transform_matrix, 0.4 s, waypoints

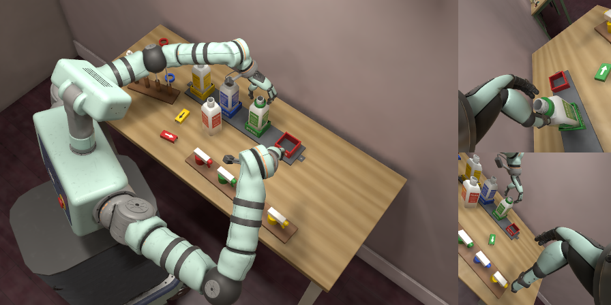R 471 -302 330, 0 0 -100, 91 42 0, 81, tips 13 -10 103, 18 89 104, 3 90 105. L 653 1 185, -2 0 -100, -71 71 2, 46, tips 12 -10 105, 20 -68 105, 6 -69 106. Base. Camera 75 -755 1385, 27 45 -85, 86 -51 0
right matrix: -0.419 0.908 0.000 0.471 0.908 0.419 -0.002 -0.302 -0.002 -0.001 -1.000 0.330; gripper: 0.081; thumb: 0.013 -0.010 0.103; index: 0.018 0.089 0.104; middle: 0.003 0.090 0.105
left matrix: -0.709 -0.705 -0.020 0.653 -0.705 0.709 0.001 0.001 0.014 0.015 -1.000 0.185; gripper: 0.046; thumb: 0.012 -0.010 0.105; index: 0.020 -0.068 0.105; middle: 0.006 -0.069 0.106
base: 0.000 0.000 0.000

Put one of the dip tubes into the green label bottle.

right matrix: -0.419 0.908 0.001 0.471 0.908 0.419 -0.003 -0.302 -0.003 0.000 -1.000 0.330
left matrix: -0.638 -0.770 -0.020 0.623 -0.770 0.638 -0.003 0.046 0.015 0.013 -1.000 0.222; gripper: 0.051; thumb: 0.013 -0.007 0.105; index: 0.020 -0.071 0.105; middle: 0.005 -0.072 0.106
